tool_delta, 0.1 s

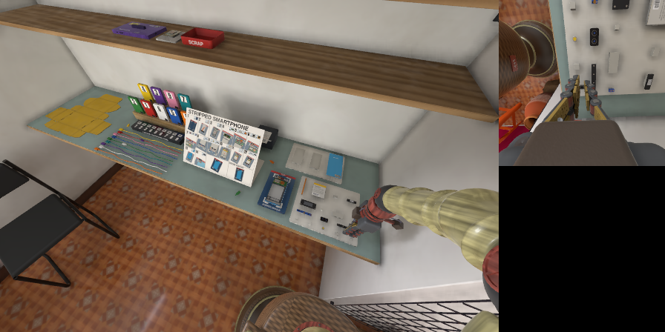R 409 753 249, 0 100 1, 38 -1 92, 9. Camera 1614, 0 79 61, 100 0 0

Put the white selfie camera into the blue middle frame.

R546525494500500500499
